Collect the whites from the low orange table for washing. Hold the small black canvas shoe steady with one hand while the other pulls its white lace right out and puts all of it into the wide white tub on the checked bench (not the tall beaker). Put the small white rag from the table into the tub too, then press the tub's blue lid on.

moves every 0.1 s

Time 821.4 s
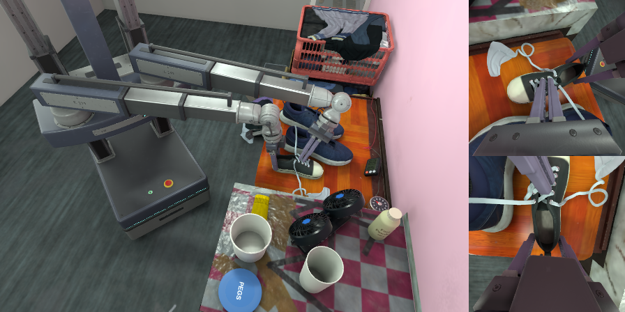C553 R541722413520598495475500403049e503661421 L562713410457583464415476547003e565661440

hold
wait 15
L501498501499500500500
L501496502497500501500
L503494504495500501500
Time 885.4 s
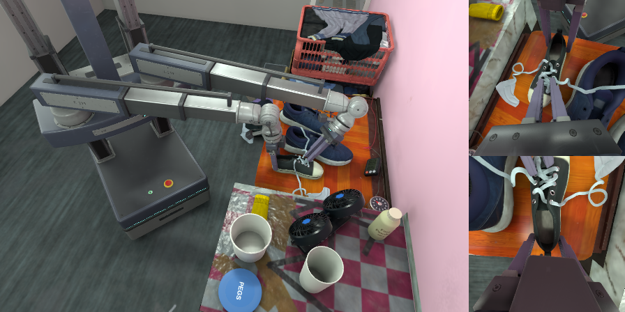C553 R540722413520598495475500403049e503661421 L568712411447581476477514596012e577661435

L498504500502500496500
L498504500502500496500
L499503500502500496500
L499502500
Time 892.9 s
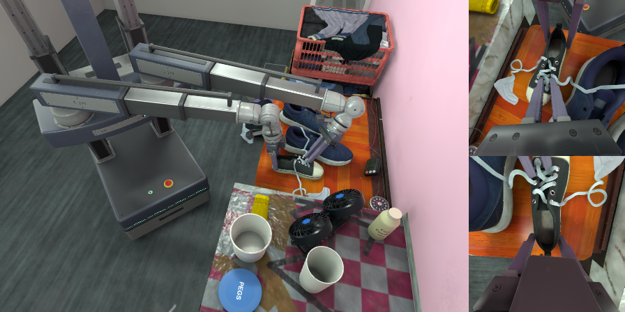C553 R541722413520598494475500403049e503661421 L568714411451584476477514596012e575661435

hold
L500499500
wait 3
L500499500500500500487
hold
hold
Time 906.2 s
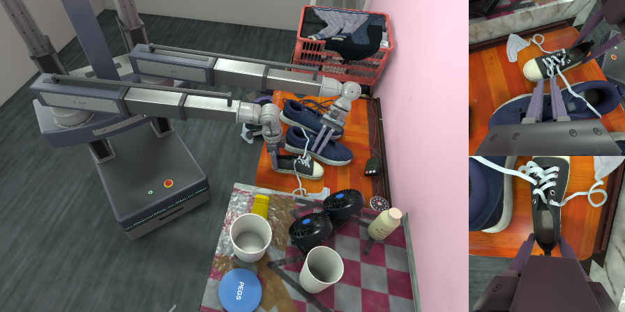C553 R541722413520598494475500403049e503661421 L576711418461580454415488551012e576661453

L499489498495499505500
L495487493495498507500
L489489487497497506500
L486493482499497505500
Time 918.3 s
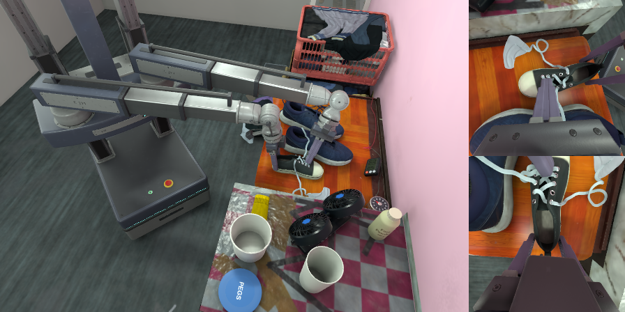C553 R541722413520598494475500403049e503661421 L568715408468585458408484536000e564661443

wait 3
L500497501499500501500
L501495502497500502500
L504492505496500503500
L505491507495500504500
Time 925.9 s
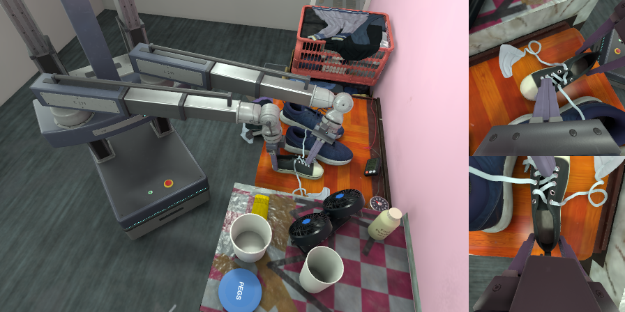C553 R541722413520598495475500403049e503661421 L568715408464585463418490556000e567661440

L502495503497500501500
L504492506495500503500
L506491508494500504500
L507491509495500503500
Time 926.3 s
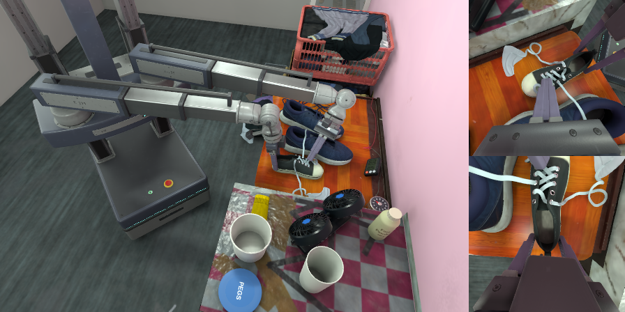C553 R541722413520598495475500403049e503661421 L570712411461581457418491557000e570661444

L506492508496500503500
L504495505
L501497502
hold
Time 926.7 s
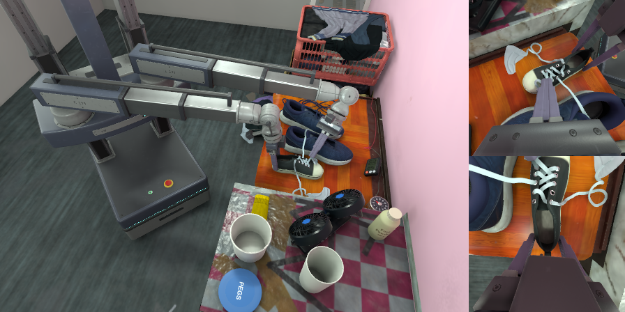C553 R541722413520598495475500403049e503661421 L571711412459579455418491557000e573661447

hold
hold
hold
hold
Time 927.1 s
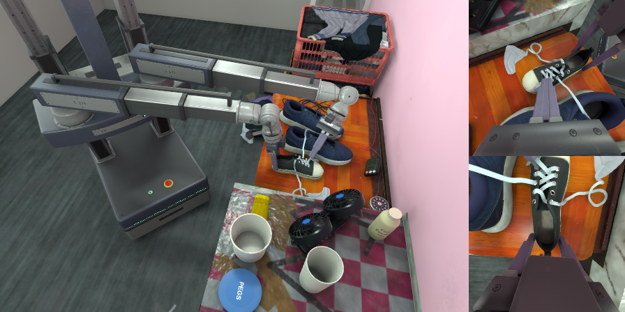C553 R541722413520598495475500403049e503661421 L571711412459579455418491557000e573661448

hold
hold
hold
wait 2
L503497503498499500500
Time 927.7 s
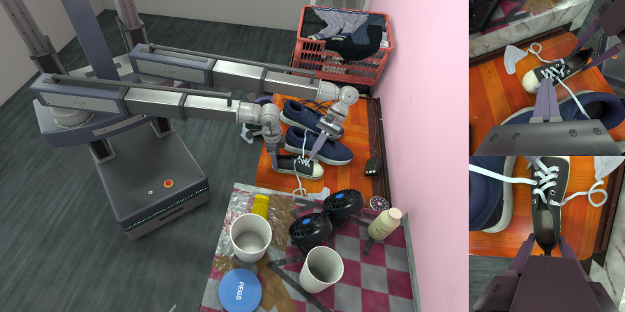C553 R541722413520598495475500403049e503661421 L571711412459579455418491557000e572661447

L507494508496498499500
L512492514492496498500
L515489519490495497500
L517488521489495496500
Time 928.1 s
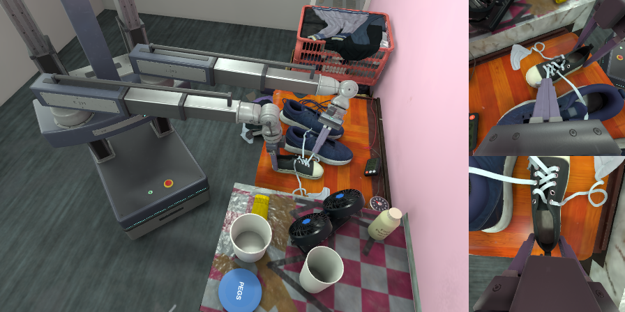C553 R541722413520598495475500403049e503661421 L575709417463575446416497554000e574661457

L518488521489495496500
L517489520490494494500
L516491518492493492500
L514493517493493491500
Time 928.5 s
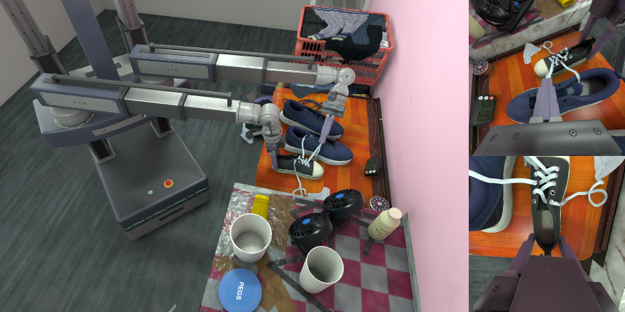C553 R541722413520598495475500403049e503661421 L582705425473570433412511547000e574661470

L513494516495492490500
L513495516496492490500
L513495516496492489500
L513495516497493489500
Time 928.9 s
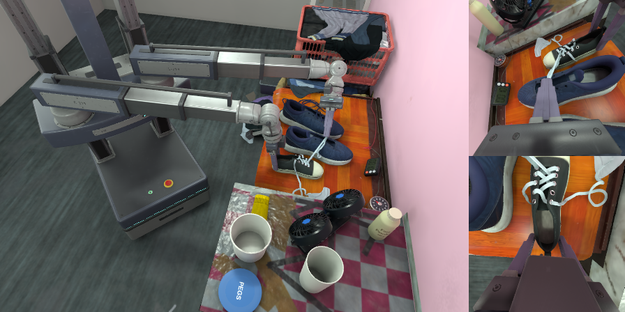C553 R541722413520598495475500403049e503661421 L588703431490567426410526536000e569661479

L512495515498493489500
L513496515498492489500
L513495515499492488500
L512495515500492488500
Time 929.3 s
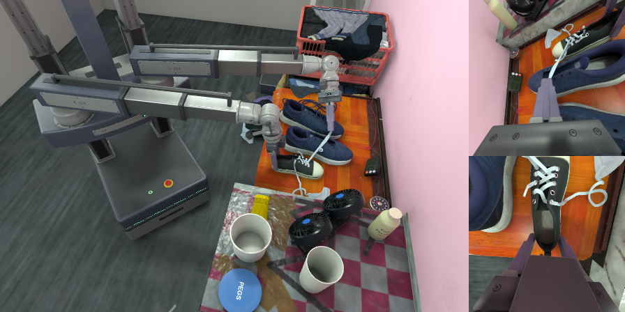C553 R541722413520598495475500403049e503661421 L593702437508565424412540526000e563661486

L511495514500493489500
L509496511500494491500
L507497508501496494500
L503498504
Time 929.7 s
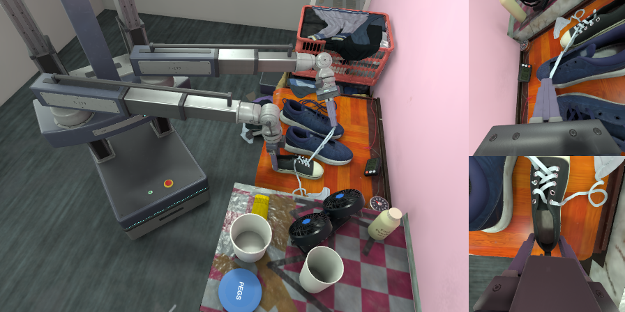C553 R541722413520598495475500403049e503661421 L597701442522563426416551519000e558661489

L501498501500499499500
hold
hold
hold
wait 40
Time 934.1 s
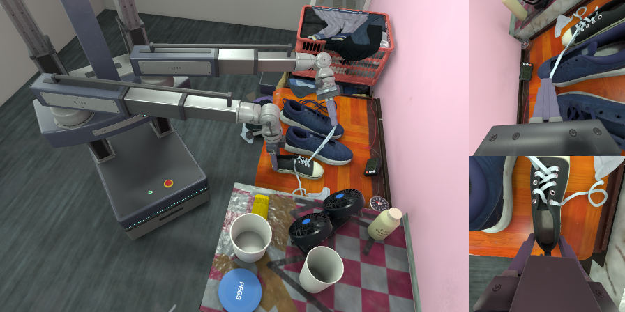C553 R541722413520598495475500403049e503661421 L597701443523563426416552518000e558661489

hold
hold
hold
hold
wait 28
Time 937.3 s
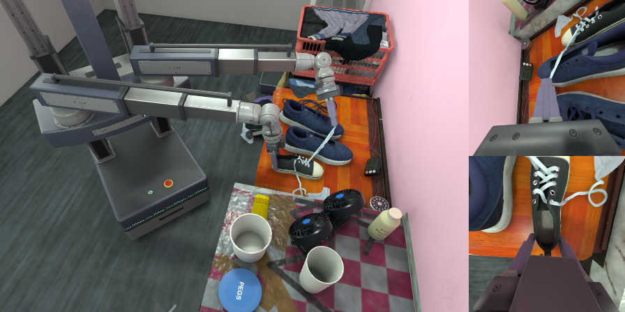C553 R541722413520598495475500403049e503661421 L597701443523563426416552518000e558661489

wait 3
L498503497502501501500
L497507495505501503500
L497509493506501504500
L497509493506501503500
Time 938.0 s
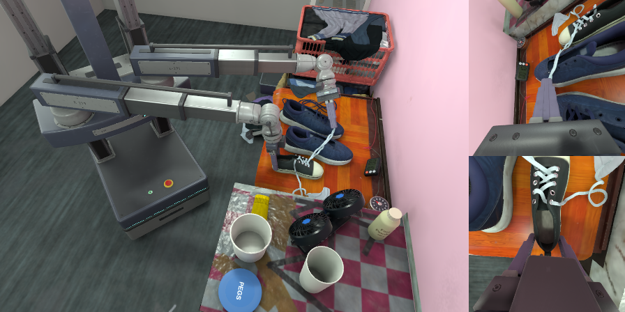C553 R541722413520598495475500403049e503661421 L597703441520567429415548522000e559661487

L497505495504501502500
hold
hold
hold
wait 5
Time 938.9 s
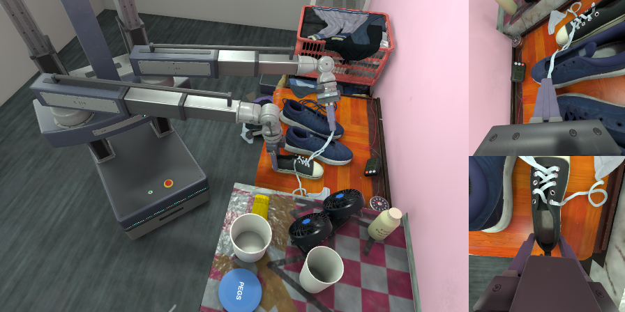C553 R541722413520598495475500403049e503661421 L596705440518570431414546524000e559661484

hold
L500499500500499500512
hold
L500498499500500500500
hold
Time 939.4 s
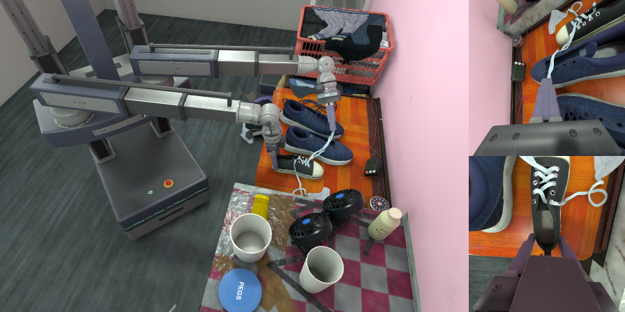C553 R541722413520598495475500403049e503661421 L596705440518570431414546523001e559661484

hold
L499499500
hold
hold
hold
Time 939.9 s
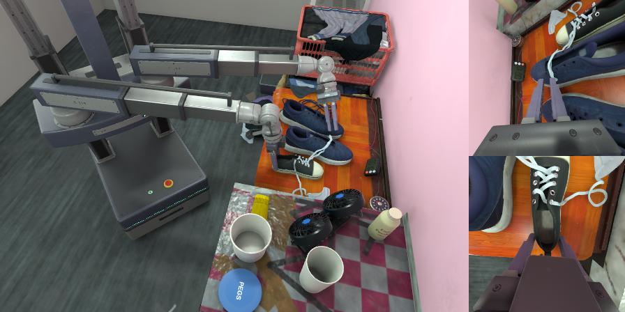C553 R541722413520598495475500403049e503661421 L596705440518570431414546524012e559661484

L497494497496501503510
L493489493493504507500
L484488483491508516500
L474489472493511524500
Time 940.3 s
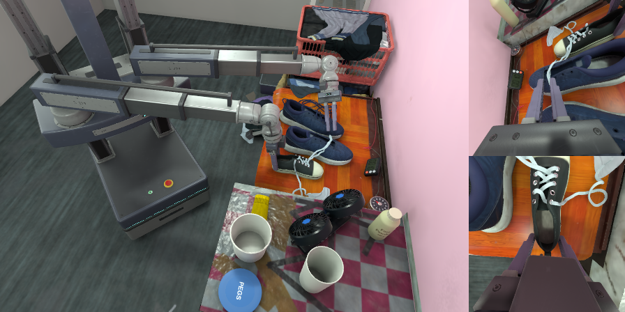C553 R541722413520598495475500403049e503661421 L592702436503565424410535526016e563661485

L468494463499513529500
L465499461505514528500
L468505463511512523500
L471509468514509516500
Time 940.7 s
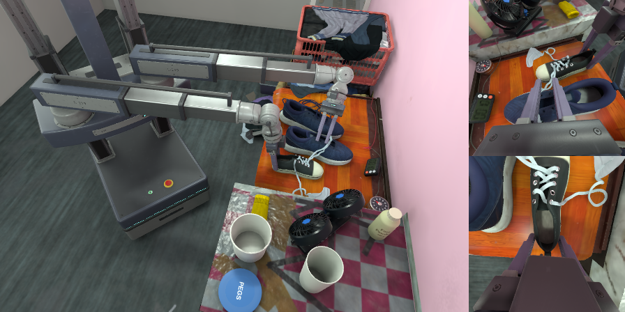C553 R541722413520598494475500403049e503661421 L579703421469566432409500542022e573661470

L475511472514507510500
L477511475514506507500
L483509481511504504500
L489506487508503502500
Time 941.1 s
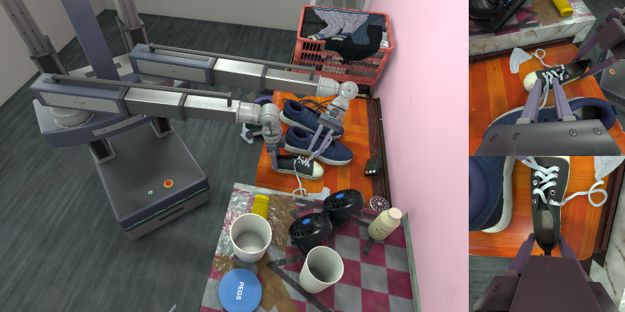C553 R541722413520598495475500403049e503661421 L571707412458574447413485547022e573661453

L494502494504501501500
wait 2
L500499500
hold
L499501499501500499490
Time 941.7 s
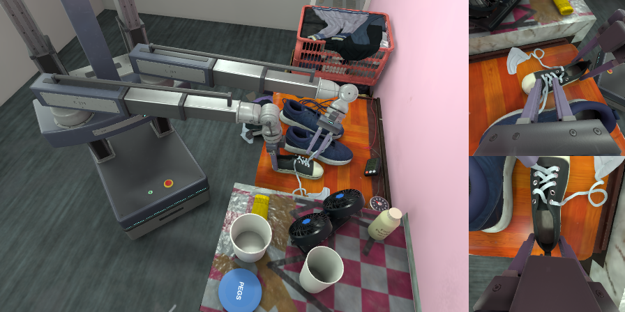C553 R541722413520598495475500403049e503661421 L570708411457575449413483547022e573661450

L497503497503499498500
L495507494506499497500
L494510492508498496500
L495511493509498495500
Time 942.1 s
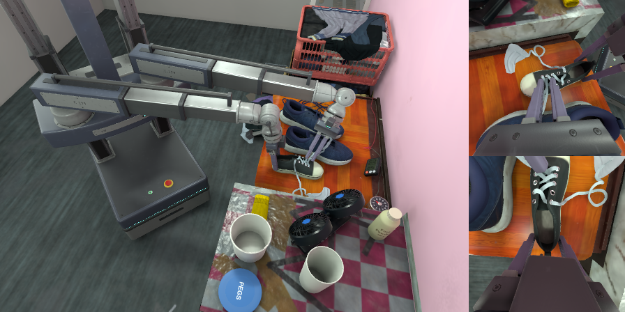C553 R541722413520598495475500403049e503661421 L569711409462580454412483544012e569661446

L496510496507499495500
L498508498506500495500
L499505498504500496500
L499502499
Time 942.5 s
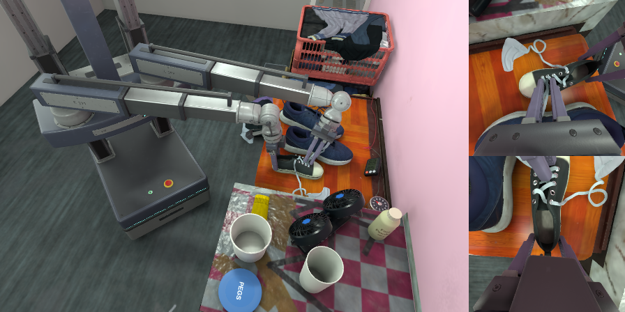C553 R541722413520598495475500403049e503661421 L568715408467585460411485542012e565661441

L499500500501500499500
hold
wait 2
L500499500500500500488
hold
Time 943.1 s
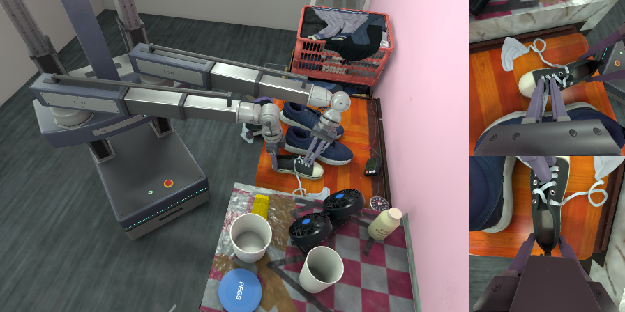C553 R541722413520598494475500403049e503661421 L568715408467586460411485542012e565661441

hold
hold
hold
hold
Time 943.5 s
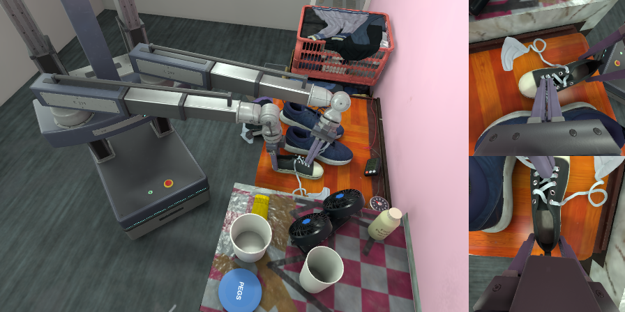C553 R541722413520598495475500403049e503661421 L568715408467586461411485542000e565661441

hold
hold
hold
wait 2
L500497500498500500500
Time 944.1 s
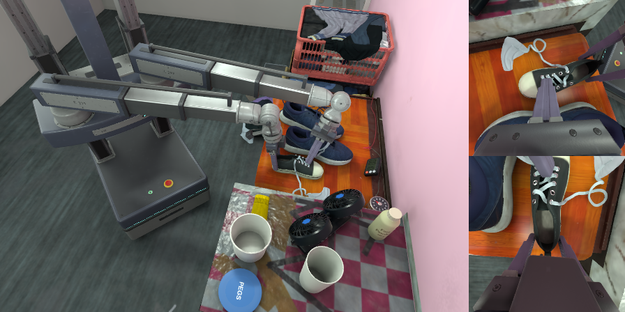C553 R541722413520598495475500403049e503661421 L568715408467586460411485542000e565661441

L501495501496499499500
L502493503494499499500
L502492505493498500500
L503490507492499501500
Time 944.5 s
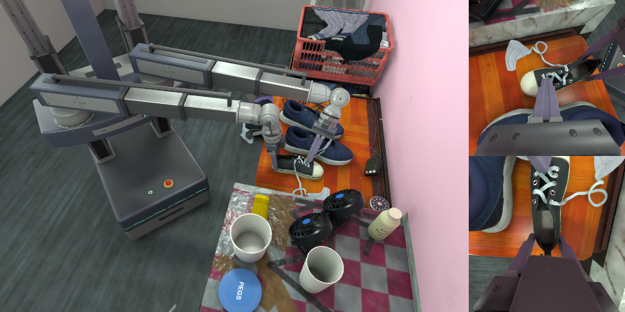C553 R541722413520598495475500403049e503661421 L569713410468582453410489542000e565661446

L504488510492499503500
L505487512492500504500
L505486513492500505500
L506486513492500505500
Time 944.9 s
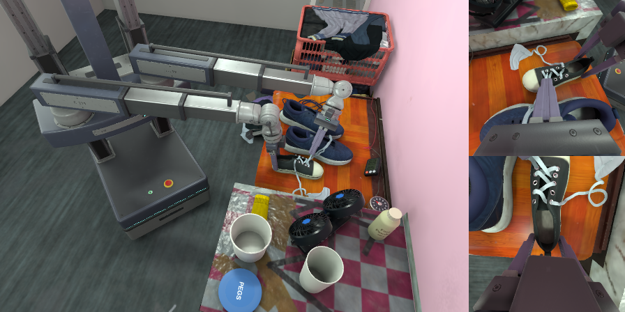C553 R541722413520598495475500403049e503661421 L571708415464575444410488543000e569661454

L506486513493500505500
L505488512494500504500
L503490509495500503500
L502493505
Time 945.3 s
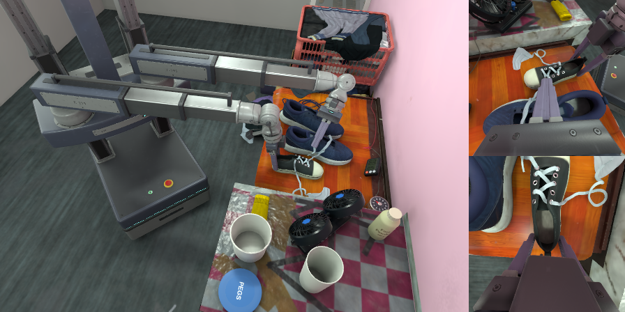C553 R541722413520598495475500403049e503661421 L573704419460568439411487544000e573661462

hold
hold
hold
hold
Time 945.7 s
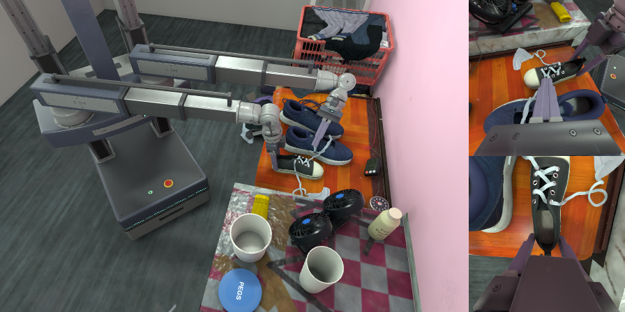C553 R541722413520598494475500403049e503661421 L573704419460568438411487544000e574661462

hold
L499499499
hold
hold
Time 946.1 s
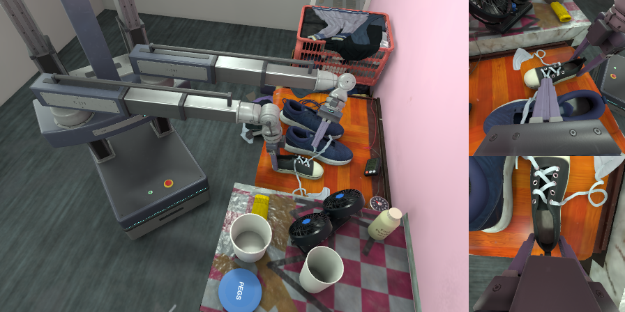C553 R541722413520598494475500403049e503661421 L573704419460568438411487544000e573661462

hold
hold
hold
hold
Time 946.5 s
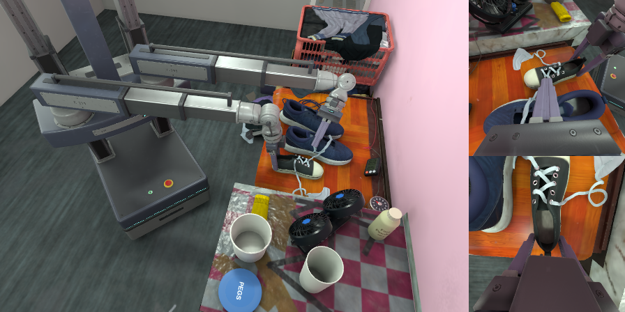C553 R541722413520598494475500403049e503661421 L573704419460568438411487544000e573661462

hold
hold
hold
hold
hold
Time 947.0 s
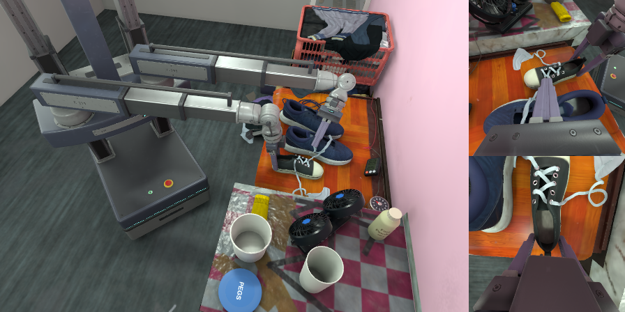C553 R541722413520598494475500403049e503661421 L573704419460568438411487544000e573661462

L498497506497497497500
L497494515493494493500
L495491528488489486500
L495487538486485481500
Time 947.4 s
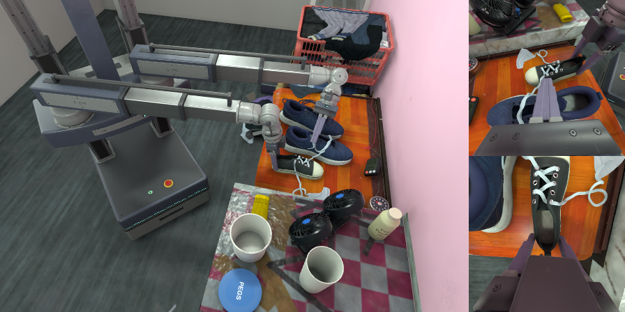C553 R541722413520598495475500403049e503661421 L573702424471565430407499537000e566661471

L491487547488481477500
L489489551493479477500
L486494554499478478500
L484497556503477480500
